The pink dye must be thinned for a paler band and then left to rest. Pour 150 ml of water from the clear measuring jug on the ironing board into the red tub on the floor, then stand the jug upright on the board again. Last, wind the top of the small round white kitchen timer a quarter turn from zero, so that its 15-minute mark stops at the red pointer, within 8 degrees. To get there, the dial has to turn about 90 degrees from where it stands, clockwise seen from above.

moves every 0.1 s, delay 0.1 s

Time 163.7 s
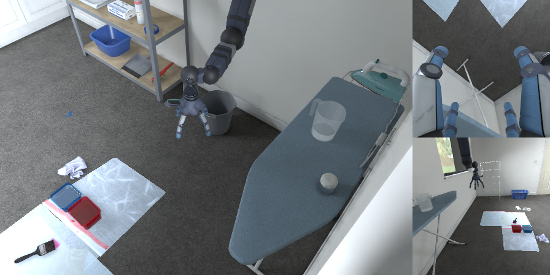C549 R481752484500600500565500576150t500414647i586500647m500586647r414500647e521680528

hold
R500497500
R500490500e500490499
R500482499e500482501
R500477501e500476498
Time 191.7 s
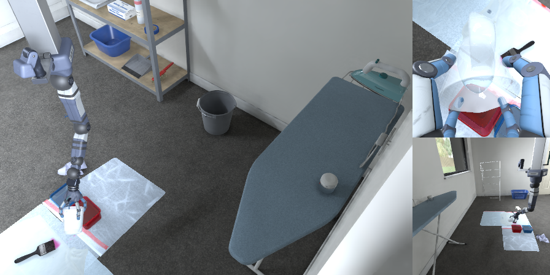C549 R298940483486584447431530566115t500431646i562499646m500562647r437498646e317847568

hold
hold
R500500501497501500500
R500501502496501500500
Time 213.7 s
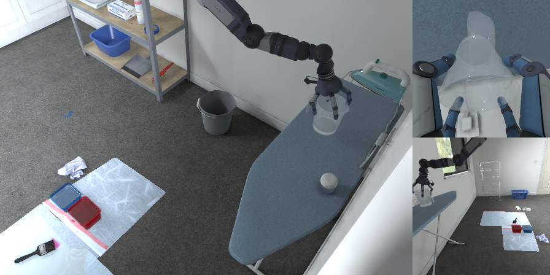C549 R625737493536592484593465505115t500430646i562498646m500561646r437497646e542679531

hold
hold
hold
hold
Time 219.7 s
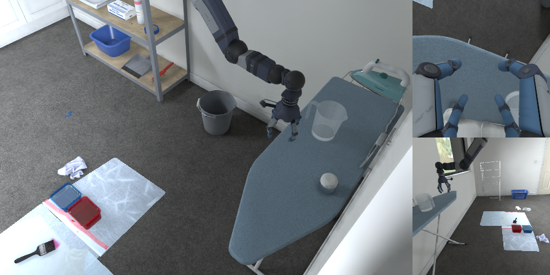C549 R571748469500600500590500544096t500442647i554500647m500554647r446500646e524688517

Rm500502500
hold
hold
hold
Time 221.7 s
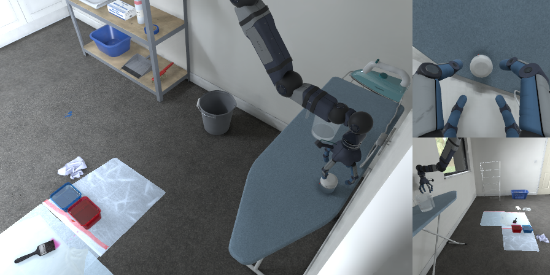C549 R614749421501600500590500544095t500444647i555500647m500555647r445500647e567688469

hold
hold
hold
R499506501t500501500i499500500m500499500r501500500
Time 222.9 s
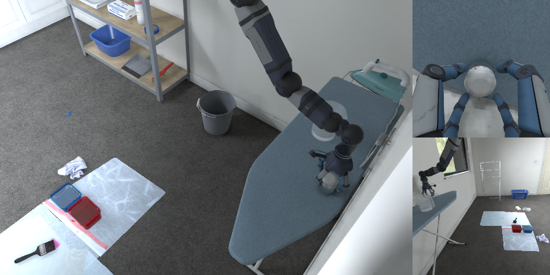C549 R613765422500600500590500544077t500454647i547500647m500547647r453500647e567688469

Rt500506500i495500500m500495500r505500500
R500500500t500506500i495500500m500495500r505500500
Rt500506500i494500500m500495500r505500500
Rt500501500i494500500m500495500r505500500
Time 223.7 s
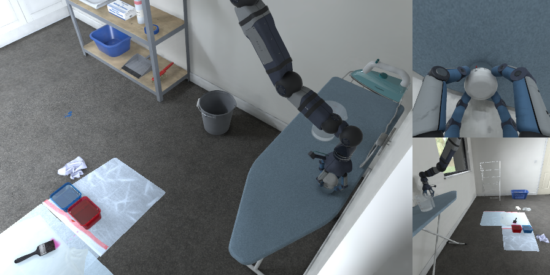C549 R613766422501600500590500544060t500461647i536500647m500537647r462500647e567688469

R500500500t500522492i471500487m500472488r530500488
Rt500523491i469500485m500469486r533500486
Ri469500486r532500486
hold
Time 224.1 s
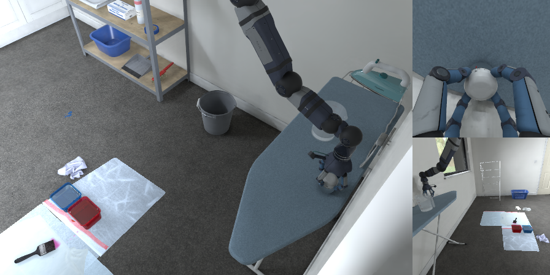C549 R613766422501600500590500544055t500464646i534500646m500535646r463500646e567688469

hold
R500500500
hold
R500502500
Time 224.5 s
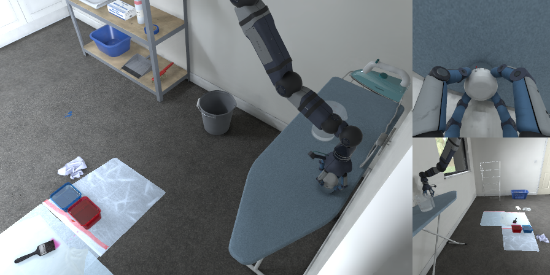C549 R613766422501600500590500544055t500465646i534500646m500535646r463500646e567688469

R500504501
R500504501500503500500
R499504501500507500500
R499504501500513500500
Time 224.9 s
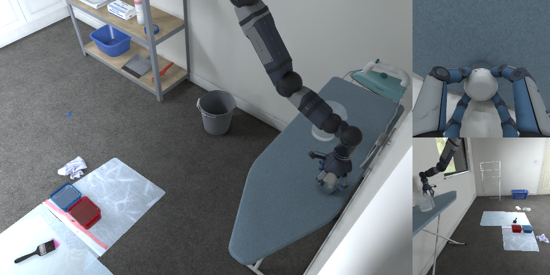C549 R613766423501600500591500542055t500465646i535500646m500535646r464500646e567688469

R499504501500520500500
R500504501500526500500
R500504501501529500500
R499504501501530500500i470501487r531500487
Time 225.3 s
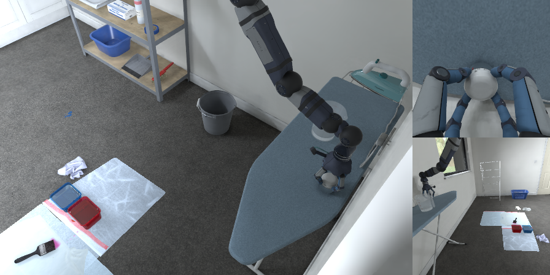C549 R613766423500600499599500516055t500464646i535500646m500535646r464500646e567688470

R499504501500530500500
R499504501500530500500
R499504501500530499500
R499504500500530499500
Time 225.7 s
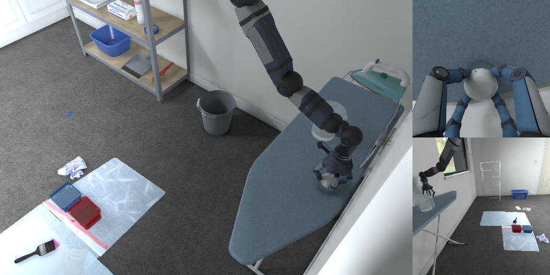C549 R613766422500600500596500471055t500464646i535500646m500535646r464500646e568687469

R500504500500530500500
R500504500501531500500
R499504500500530499500
R499504500500527499500
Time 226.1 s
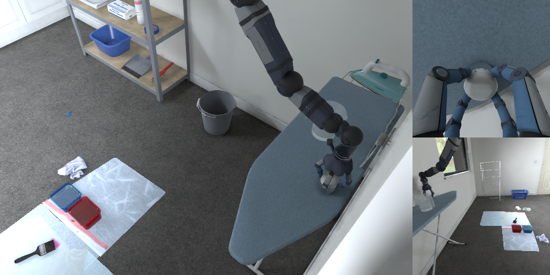C549 R613766422500600500569500428055t500464646i535500646m500535646r464500646e567687469

R499504501500523500500
R499504501500517500500
R499504501500510500500
R499504501500505500500
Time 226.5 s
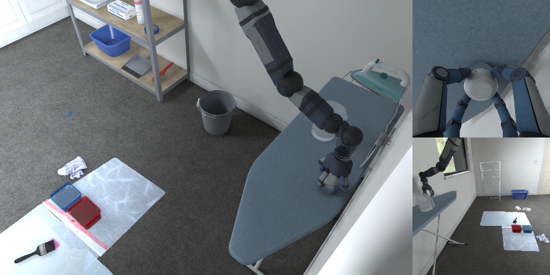C549 R613766422500600499547499412055t500465646i534500646m500535646r464500646e568687469

Ri470502487
hold
hold
R499503501t500511497i484501495m500484495r517500495
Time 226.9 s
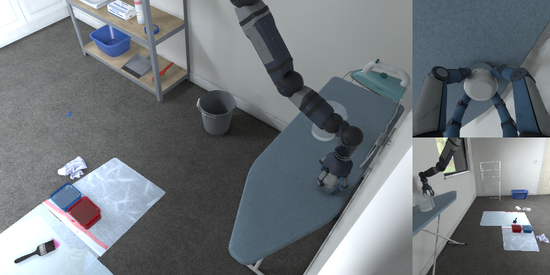C549 R613766422500600500543499410055t500465646i534500646m500535646r464500646e568687469

Rt500499500i499500500m500499500r501500500
R499502500i501500500m500501500r499500500
R499501500
R500500500t500500499
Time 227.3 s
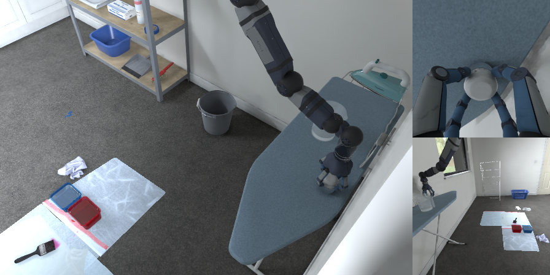C549 R613766422500600499543499410058t500463646i536500647m500537646r462500646e568687469

R500499500t500499500i501500500m500501500r499500500
R500497500t500495500i505500500m500504500r496500500
R500494500t500490501i511500500m500509500r491500500
R500489500t500489500i512500500m500512500r489500500
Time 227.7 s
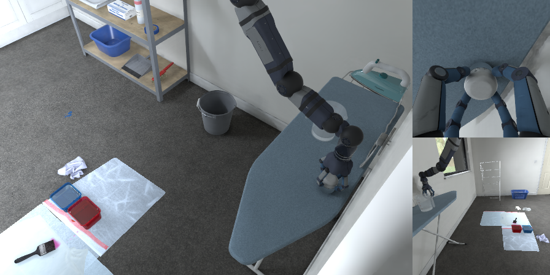C549 R613766422500600499543499410062t500461646i538500647m500539646r460500646e568687469

R500484500t500489500i512500500m500512500r488500500
R499479500t500489500i512500500m500512500r489500500
R498474502t500489500i512500500m500512500r489500500
R493470507t500490500i511500500m500511500r490500500
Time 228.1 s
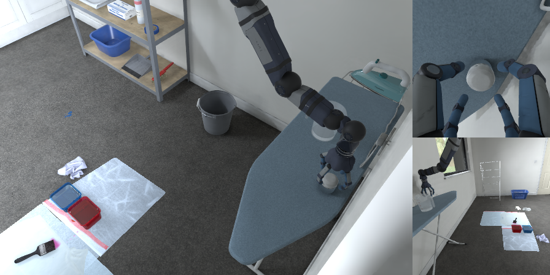C549 R613759422501600499543499410089t500447646i552500647m500552646r447500647e566689471

R488469513t500494500i507500500m500507500
R485473516
R485478515
R489485511
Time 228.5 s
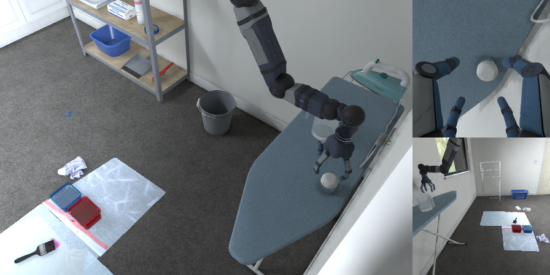C549 R609746427501600499543499410108t500438646i562500647m500562646r438500647e562694475

R493492507
R497496503
hold
hold
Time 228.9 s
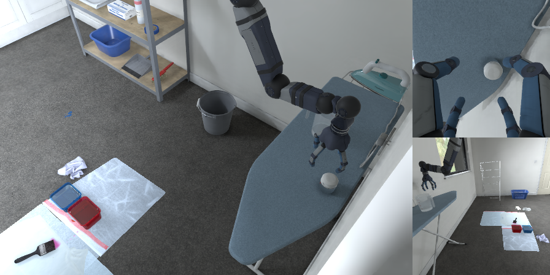C549 R605741430501600499543499410109t500437646i562500647m500562646r438500647e560696477

hold
hold
hold
hold
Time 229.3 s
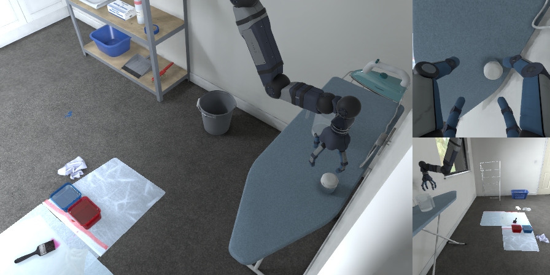C549 R605741430500600499543499410109t500437646i562500647m500562646r438500647e560696477

hold
hold
hold
hold
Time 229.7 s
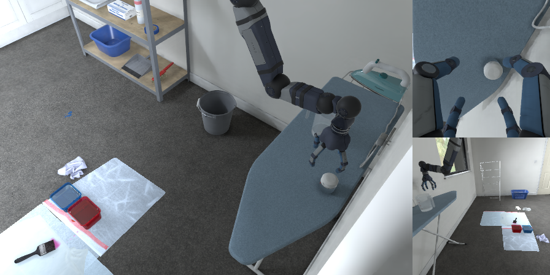C549 R605741430500600499543499410109t500437646i562500647m500562646r438500647e560696477

hold
hold
hold
hold
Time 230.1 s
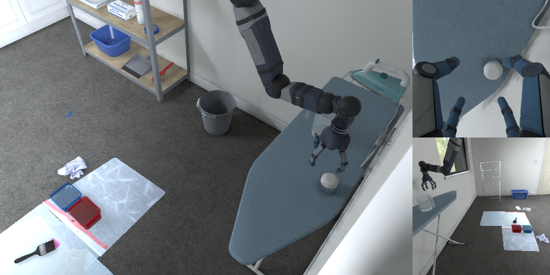C549 R605741430500600499543499410109t500437646i562500647m500562646r438500647e560696477

hold
hold
hold
hold
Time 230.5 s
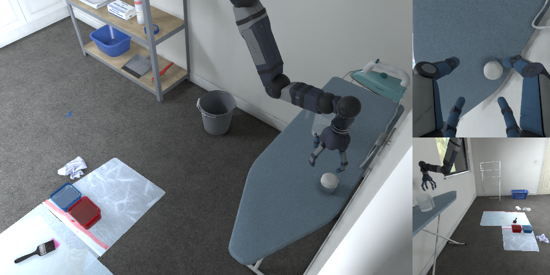C549 R605741430500600499543499410109t500437646i562500647m500562646r438500647e560696477

done
